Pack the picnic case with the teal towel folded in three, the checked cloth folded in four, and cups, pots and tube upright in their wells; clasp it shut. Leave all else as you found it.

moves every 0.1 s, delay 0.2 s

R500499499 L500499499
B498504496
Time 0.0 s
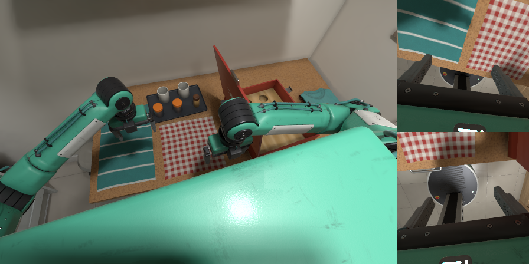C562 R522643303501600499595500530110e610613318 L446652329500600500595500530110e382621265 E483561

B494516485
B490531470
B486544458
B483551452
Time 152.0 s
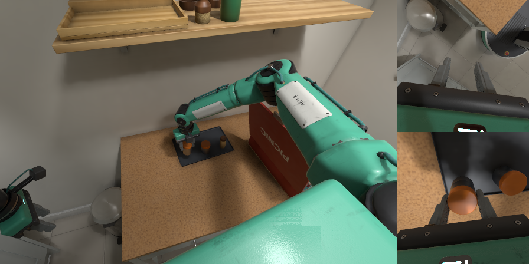C549 R488684386500600500592500540047e557572357 L396642289509599509570500429044e346584202 E476548

R526464532
R531472538
R532477540
R533478541e509498499
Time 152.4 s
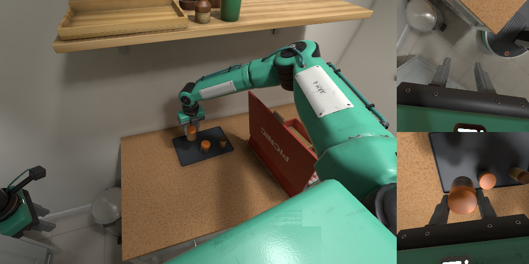C549 R495665395500600500592500540047e566562357 L396642289509599509570500429044e346583202 E476548

R533478541e505496499
R533477540e503498499
R534479539e500502500
R538483537e499503500
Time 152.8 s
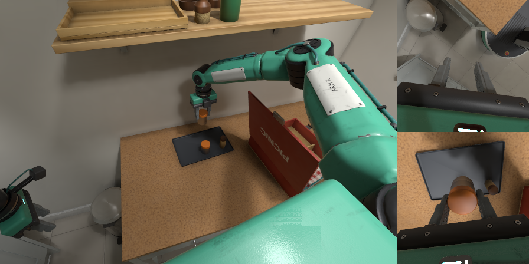C549 R508656413500600499592500540047e571560357 L396642289509599509570500429044e345584202 E476548

R542487534
R547493529
R550498524
R552501521
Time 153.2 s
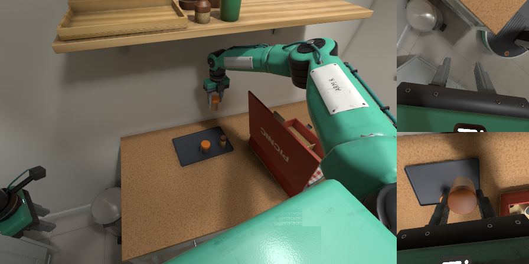C549 R524649429500600499592500540047e573561356 L396642289509599509570500429044e346583202 E476548

R552502520e500514499
R553505514e502513499
R554506507e508509498
R554509497
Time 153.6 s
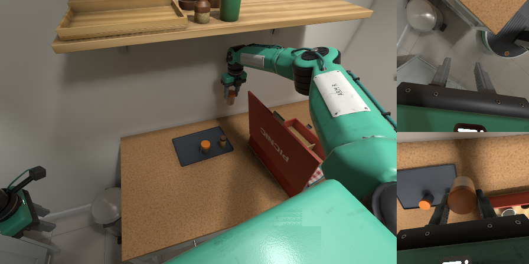C549 R545649439500600499592500540047e576566355 L396642288509599509570500429044e345583202 E476548

R553510489
R552511482
R551512478
R550513477
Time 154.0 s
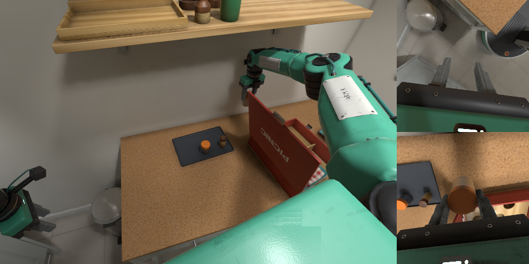C549 R567654439500600500592500540047e586568353 L396642288509599509570500429044e345584202 E476548

R549513477e531501485
R549512477e528500486
R549512477
R550513477
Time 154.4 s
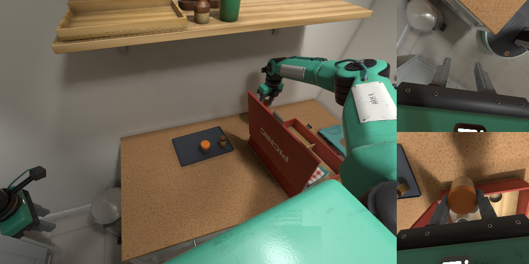C549 R588660431500600500592500540047e603568346 L396642289509599509570500429044e345584202 E476548

R549513477
R547516478
R545520479
R532529485
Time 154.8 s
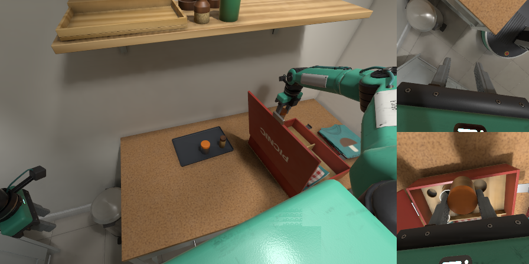C549 R609666422500600500592500540047e615569338 L396642289509599509570500429044e345584202 E476548

R517536491e489523505
R504535496e482523510
R500527498
R499515498
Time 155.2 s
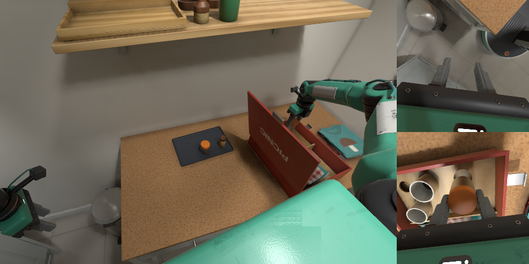C549 R623678416500600500592500540047e616576336 L395642289509599509570500429044e345584203 E476548

R499504498
hold
hold
hold
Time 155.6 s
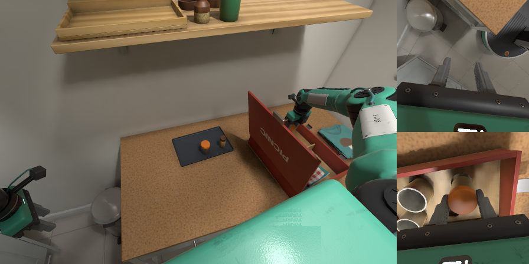C549 R624686415500600500592500540047e613581337 L396642289509599508570500429044e345584202 E476548

hold
hold
R498497498
R497497498
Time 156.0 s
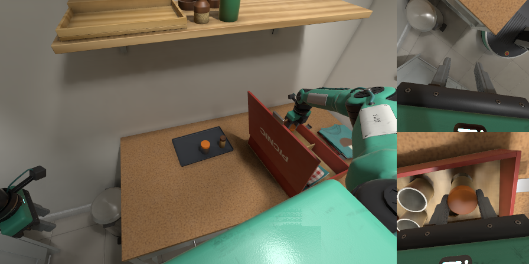C549 R623686416500600500592500540047e613581337 L396642289509599508570500429044e345584202 E476548

hold
hold
R500504499
R501509499
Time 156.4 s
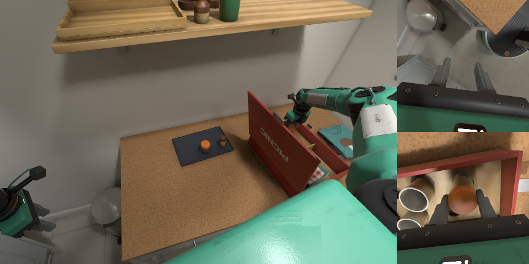C549 R623686416500600500592500540047e613581337 L396642289509599509570500429044e345584203 E476548

R500511498
R499509499
R500510499
R500511499
